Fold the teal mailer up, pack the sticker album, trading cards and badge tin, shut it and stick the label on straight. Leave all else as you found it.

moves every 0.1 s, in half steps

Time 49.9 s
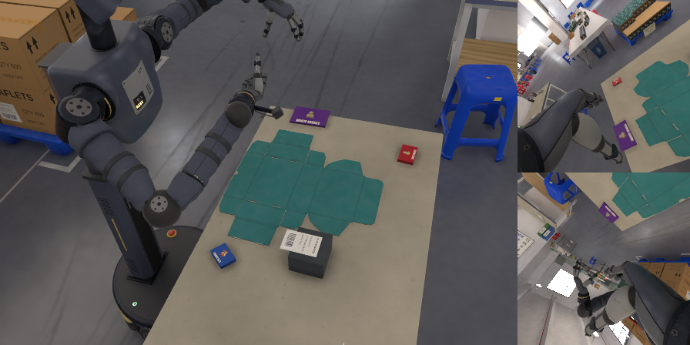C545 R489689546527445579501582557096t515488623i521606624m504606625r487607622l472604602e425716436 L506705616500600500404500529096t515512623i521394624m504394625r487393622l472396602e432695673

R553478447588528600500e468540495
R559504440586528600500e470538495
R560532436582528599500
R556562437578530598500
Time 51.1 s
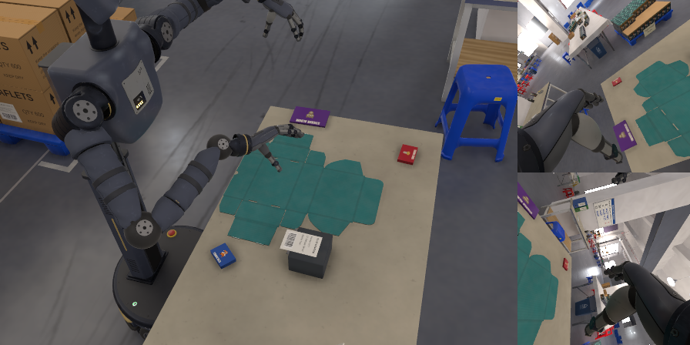C545 R504743512574566489551455573096t515488623i521606624m504606625r487607622l472604602e409734436 L506705616500600500404500529096t515512623i521394624m504394625r487393622l472396602e432695673

R423614488523530571500e485512501
R416600491516528565500e487512501
R415582493511526560500e487512503
R417568495508522553500e489510504
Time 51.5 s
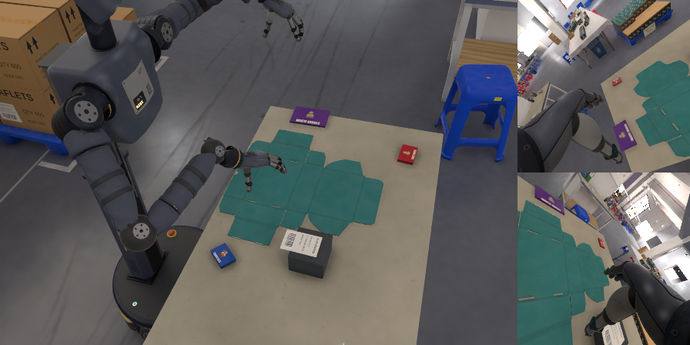C545 R485768510529595491583480552096t515488623i521606624m504606625r487607622l472604602e405737436 L506705616500600500404500529096t515512623i521394624m504394625r487393622l472396602e432695673

R425554497506518546500e491508502
R433544497503516540500e491508502
R443532497503514533500e493506503
R455524498500510525500e496504501
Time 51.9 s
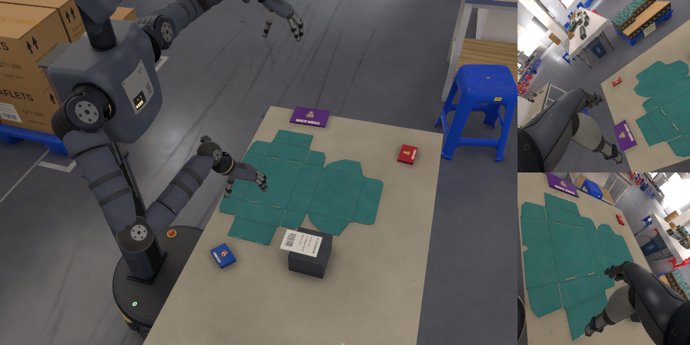C545 R467780509492600494592509538096t515488623i521606624m504606625r487607622l472604602e403739437 L506705616500600500404500529096t515512623i521394624m504394625r487393622l472396602e432695673

R470514497500506516500
R482508498500502510500
hold
hold
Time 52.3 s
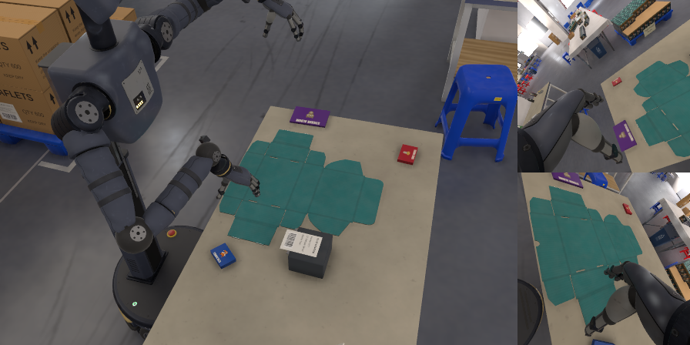C545 R462782509484598494592517536096t515488623i521606624m504606625r487607622l472604602e402739436 L506705616500600500404500529096t515512623i521394624m504394625r487393622l472396602e432695673

hold
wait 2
Lt517491502i501493497m500497500
Lt548461497i502480490m500484497r499493498l499498499
Lt560431479i504471482m500471491r498479491l496494496
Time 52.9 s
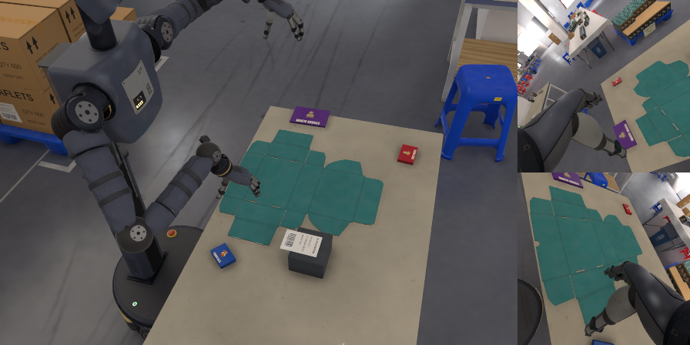C545 R462782509484598494592517536096t515488623i521606624m504606625r487607622l472604602e402739437 L506705616500600500404500529096t534502625i522388622m504389625r487392621l472395602e432695673

Lt539411459i505469476m500462481r496474486l492488490
Lt500419455m500470481r496473481l491486487
Lt481449470m500484488r497483486l492487486
Lt480477488m500493493r499489490l495491490
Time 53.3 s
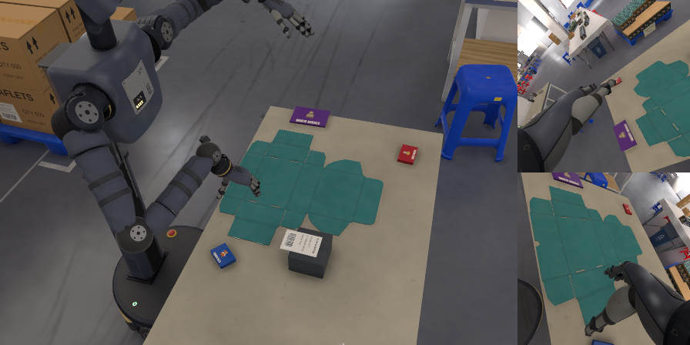C545 R462782509484599494592517536096t515488623i521606624m504606625r487607622l472604602e402739437 L506705616500600500404500529035t568405578i526361602m504350605r483360603l463383592e432695673

Lt487492498i500496495r499495495
Lt493496499
Rt517509502i501507497m500503500r500501500 Lt496498498
Rt548539497i502520490m500516497r499508497l499502499
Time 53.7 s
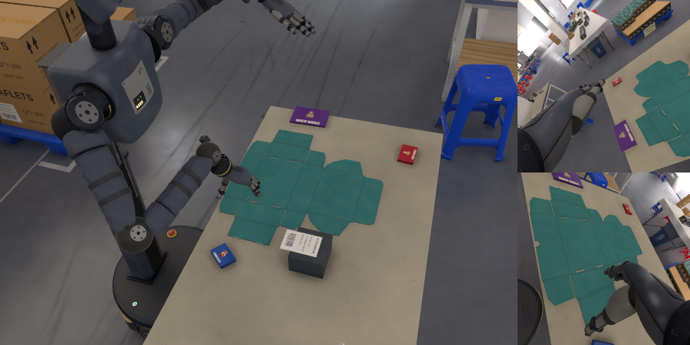C545 R462782509484599494592517536096t518489624i521607624m504607625r487607622l472604602e402739437 L506705616500600500404500529028t556397575i526360601m504347602r482355598l461380589e432695673

Rt560569479i504529482m500529491r498521491l496506496
Rt539589459i505531476m500538481r497526486l492512490
Rt500581455m500530481r496527481l491514487
Rt481551470m501515488l492513486 Lt499499500
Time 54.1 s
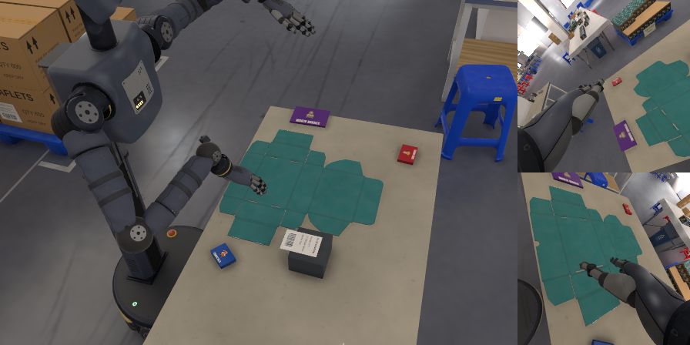C545 R462782509484599494592517536048t579579588i526638603m504646609r484634608l465613596e402739437 L506705616500600500404500529028t555397574i526360601m504347602r482355598l461380589e432695673

Rt480523488m501507493r498510491l495509490
Rt487508498i500504495r499505495 Lt500499500
R500506500t493504499 L498506498
R500538500t496502499l499503496 L491542496502506502500
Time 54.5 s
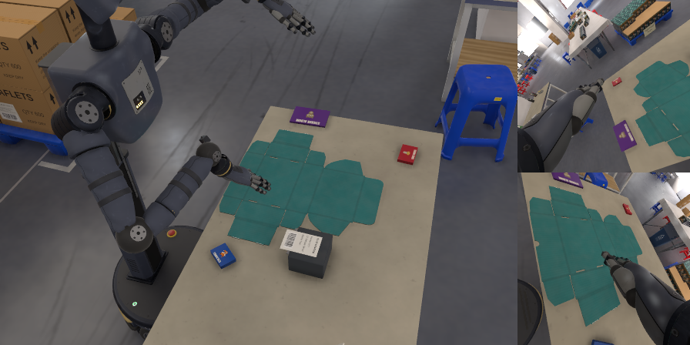C545 R462783509484599494592517536029t557603576i526640601m505653602r482645598l461620589e402740437 L506706616500600500404500529028t556396574i526360601m504347602r482355598l461380589e432696673

R500574500t499501499l499503497 L485580493501514504500t501501500
R500590500500502500500t500501499 L481598492501516504500
R500584500 L481600492503516505500t500500501
R498552500t500500499l500502497 L479598491503516505500
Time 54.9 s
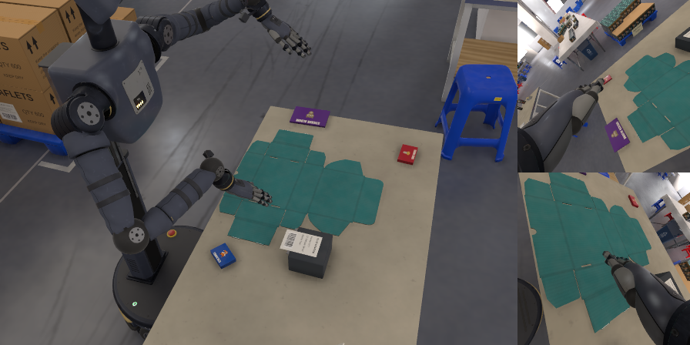C545 R462800509483598494592518535028t556604575i526640601m505653602r482645597l460623586e398745440 L502725615497600501408497539028t556396574i526359601m504347602r482355598l461380589e429715669

R498518500t497501500l500501498 L480598489503518505500
Rt496502500l500500499 L479598491503518505500
Rt495502500l500499501 L481598492503516505500
Rt499500500 L482600490503516505500
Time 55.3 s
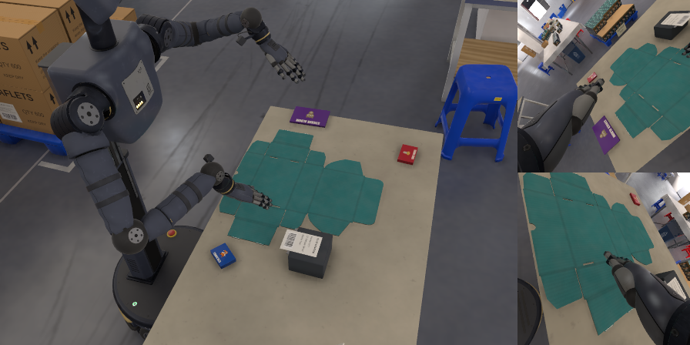C545 R462802509484598494592517535027t553605574i526640601m505653602r482645597l460623585e397745440 L497746613493600504414492551028t555396575i526359601m504347602r482355598l461380588e420726666

Rt501500500 L482598490503516503500
L481598492502516502500
Rt503499500 L479598491503516505500
L479598491503516505500
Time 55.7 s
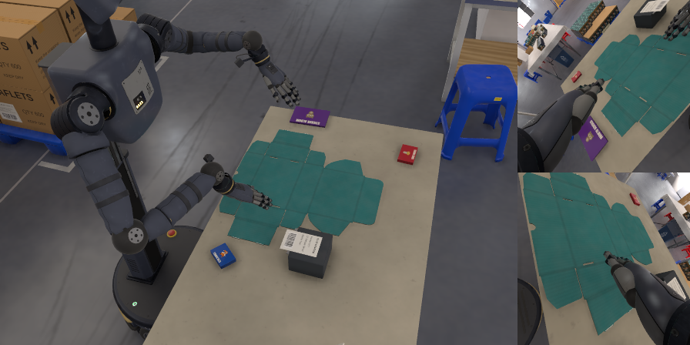C545 R462802509484599494592517535028t555604574i526641601m505653602r482645597l460623585e397745440 L493768611491599507421488560028t555396575i526359601m504347602r482355598l461380588e413733663

L482598490503516503500
L482598490503516503500
L482598490503516503500
L479598491503516503500
